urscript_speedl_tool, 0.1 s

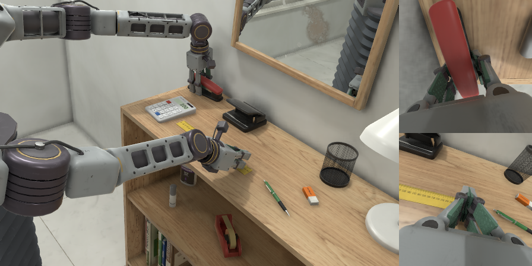R 169 721 962, 66 52 54, 63 1 -78, 0. L 54 731 1400, 8 99 10, -64 13 -76, 38. Camera 753, 4 55 83, 100 -7 0

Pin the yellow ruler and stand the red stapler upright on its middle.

speedl(in_tool([0.002, -0.001, 0.004, 0.00, 0.00, 0.00]), a=5) # right
rq_move(255) # right
speedl(in_tool([-0.001, 0.061, -0.127, -0.29, 0.02, -0.02]), a=5) # left
rq_move(197) # left
